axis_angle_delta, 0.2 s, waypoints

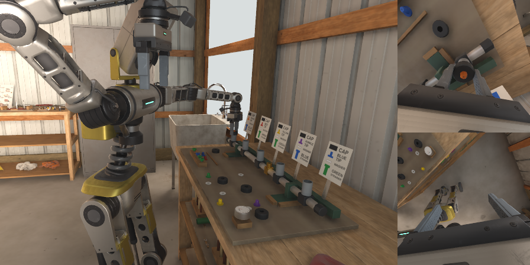R 256 -312 467, 0 0 -100, 0 -100 0, 110. L 380 661 134, 0 0 -100, 40 92 0, 45. Base. Camera 482 -897 499, -19 95 -23, 98 21 2

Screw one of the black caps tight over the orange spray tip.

right position: 0.0 0.0 0.0
left position: 0.0 0.0 0.0; rotation: 0.00 0.00 -1.00 28.0; gripper: 3.5
base: 0.0 0.0 0.0
